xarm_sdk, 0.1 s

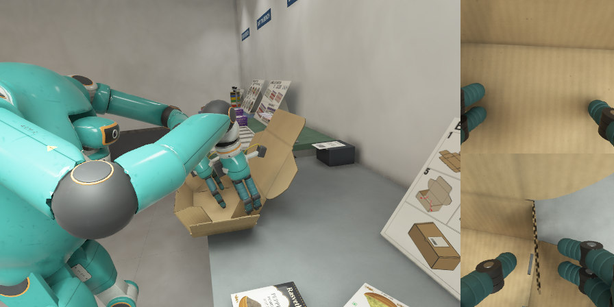R 510 -152 888, 23 16 -96, 20 -97 -11, 36, tips 0 -27 145, 12 26 147, -12 26 147. L 458 41 822, 38 4 -92, 0 -100 -4, 92, tips 0 55 146, 12 -54 147, -12 -54 147. Base. Camera 402 -735 1197, 12 95 -29, 98 -16 -9
right.set_servo_cartesian([510.0, -152.2, 887.7, -173.2, -14.8, 9.6])
right.set_gripper_position(243)
right.move_thumb(0.0, -27.1, 145.4)
right.move_index(11.5, 26.0, 146.8)
right.move_middle(-11.5, 26.0, 146.8)
left.set_servo_cartesian([457.7, 41.1, 822.0, -177.4, -22.4, -1.2])
left.set_gripper_position(618)
left.move_thumb(0.0, 54.8, 146.0)
left.move_index(11.5, -54.0, 146.7)
left.move_middle(-11.5, -54.0, 147.1)
base.move(0.0, 0.0, 0.0)

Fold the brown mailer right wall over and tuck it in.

right.set_servo_cartesian([512.9, -151.7, 876.6, -172.9, -15.1, 10.3])
right.set_gripper_position(245)
right.move_thumb(0.0, -27.5, 145.5)
right.move_index(11.5, 26.0, 146.6)
right.move_middle(-11.5, 26.1, 146.6)
left.set_servo_cartesian([456.4, 42.9, 811.7, -177.7, -21.9, -1.1])
left.set_gripper_position(630)
left.move_thumb(0.0, 56.5, 145.9)
left.move_index(11.5, -54.4, 146.7)
left.move_middle(-11.5, -52.9, 147.7)
base.move(0.0, 0.2, 0.0)
